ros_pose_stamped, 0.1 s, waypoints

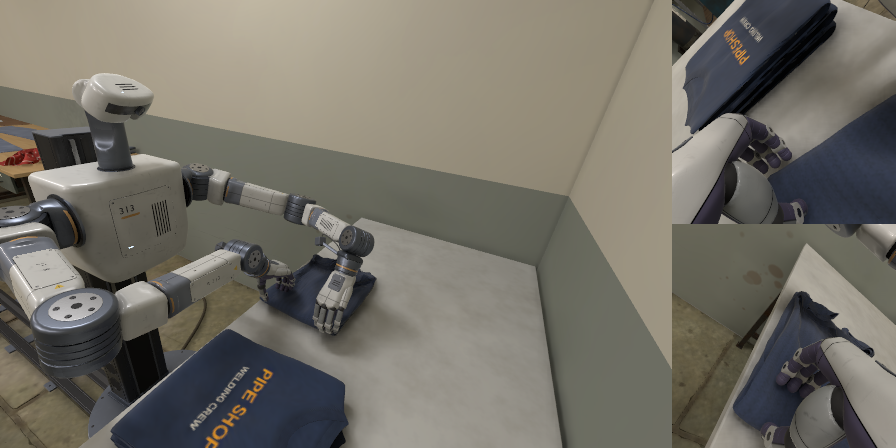R 423 141 42, 0 8 -100, 10 99 8, 42, tips 15 18 124, 21 75 125, 4 75 125, -12 76 122, -27 78 110. L 614 122 42, 0 8 -100, 10 99 8, 42, tips 15 -18 124, 21 -75 125, 4 -76 125, -13 -76 122, -28 -78 110. Base. Camera 857 -455 615, -35 83 -42, 90 42 8
right_pose: {position: {x: 0.4228, y: 0.1407, z: 0.0419}, orientation: {x: -0.050, y: -0.998, z: -0.041, w: 0.000}}
right_gripper: {position: 0.0416}
right_thumb: {thumb_x: 0.0151, thumb_y: 0.0185, thumb_z: 0.1244}
right_index: {index_x: 0.0211, index_y: 0.0748, index_z: 0.1252}
right_middle: {middle_x: 0.0038, middle_y: 0.0754, middle_z: 0.1252}
right_ring: {ring_x: -0.0124, ring_y: 0.0761, ring_z: 0.1220}
right_little: {little_x: -0.0274, little_y: 0.0785, little_z: 0.1096}
left_pose: {position: {x: 0.6140, y: 0.1221, z: 0.0418}, orientation: {x: -0.048, y: -0.998, z: -0.042, w: 0.001}}
left_gripper: {position: 0.0425}
left_thumb: {thumb_x: 0.0150, thumb_y: -0.0180, thumb_z: 0.1243}
left_index: {index_x: 0.0211, index_y: -0.0754, index_z: 0.1254}
left_middle: {middle_x: 0.0037, middle_y: -0.0756, middle_z: 0.1251}
left_ring: {ring_x: -0.0128, ring_y: -0.0758, ring_z: 0.1215}
left_little: {little_x: -0.0277, little_y: -0.0785, little_z: 0.1096}
base: {forward: 0.0000, left: 0.0000, turn_left: 0.000}

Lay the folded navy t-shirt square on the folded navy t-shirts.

right_pose: {position: {x: 0.4227, y: 0.1412, z: 0.0334}, orientation: {x: -0.050, y: -0.998, z: -0.045, w: 0.001}}
right_gripper: {position: 0.0415}
right_thumb: {thumb_x: 0.0150, thumb_y: 0.0189, thumb_z: 0.1243}
right_index: {index_x: 0.0211, index_y: 0.0747, index_z: 0.1252}
right_middle: {middle_x: 0.0038, middle_y: 0.0762, middle_z: 0.1253}
right_ring: {ring_x: -0.0125, ring_y: 0.0768, ring_z: 0.1220}
right_little: {little_x: -0.0274, little_y: 0.0791, little_z: 0.1097}
left_pose: {position: {x: 0.6141, y: 0.1226, z: 0.0331}, orientation: {x: -0.049, y: -0.998, z: -0.050, w: 0.002}}
left_gripper: {position: 0.0422}
left_thumb: {thumb_x: 0.0148, thumb_y: -0.0175, thumb_z: 0.1243}
left_index: {index_x: 0.0211, index_y: -0.0761, index_z: 0.1254}
left_middle: {middle_x: 0.0037, middle_y: -0.0764, middle_z: 0.1251}
left_ring: {ring_x: -0.0128, ring_y: -0.0765, ring_z: 0.1215}
left_little: {little_x: -0.0276, little_y: -0.0791, little_z: 0.1096}
base: {forward: 0.0001, left: 0.0000, turn_left: 0.000}
